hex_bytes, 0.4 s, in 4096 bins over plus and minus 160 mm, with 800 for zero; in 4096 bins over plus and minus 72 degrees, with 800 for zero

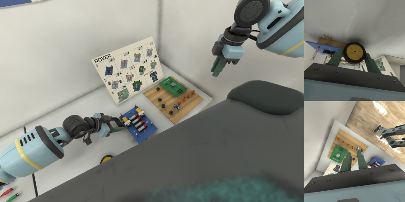R 260 305 375, 0 100 0, -10 0 -100, 19. L -185 566 263, 49 77 41, -64 0 77, 64. Base. Camera 1371, 0 81 59, 100 0 0

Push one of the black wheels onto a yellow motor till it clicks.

800800800800800800D4C7BE7FF83880080080081B800800800
